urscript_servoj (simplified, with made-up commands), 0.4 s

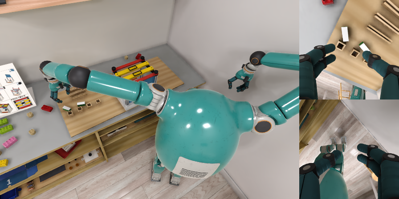R joints -17 139 36 130 128 -63 145, 298 -242 265, 3 1 -100, -6 -100 -1, 31, tips 0 -25 145, 12 23 147, -12 23 147. L joints 74 122 -118 64 -45 64 -79, 102 790 151, 1 0 -100, 94 -35 1, 52, tips 0 35 145, 12 -34 147, -12 -34 147. Torso joints 487. Base. Camera -464 236 1001, 61 3 -79, 15 -99 8
right: servoj([-0.3011, 2.4264, 0.6230, 2.2639, 2.2260, -1.0927, 2.5345])
right: rq_move(193)
right: set_thumb([0.000, -0.025, 0.145])
right: set_index([0.012, 0.023, 0.147])
right: set_middle([-0.012, 0.023, 0.147])
left: servoj([1.2976, 2.1266, -2.0669, 1.1132, -0.7821, 1.1235, -1.3865])
left: rq_move(150)
left: set_thumb([0.000, 0.035, 0.145])
left: set_index([0.012, -0.034, 0.147])
left: set_middle([-0.012, -0.034, 0.147])
set_torso([0.487])
set_base([0.000, 0.000, 0.0000])

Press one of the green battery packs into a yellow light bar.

right: servoj([-0.2998, 2.4257, 0.6225, 2.2652, 2.2255, -1.0935, 2.5353])
right: set_thumb([0.000, -0.024, 0.145])
right: set_index([0.012, 0.023, 0.146])
right: set_middle([-0.012, 0.023, 0.146])
left: servoj([1.1962, 1.9044, -2.3917, 0.9418, -0.3015, 0.9679, -1.5239])
left: rq_move(149)
left: set_index([0.012, -0.035, 0.147])
set_base([0.000, 0.000, -0.0001])
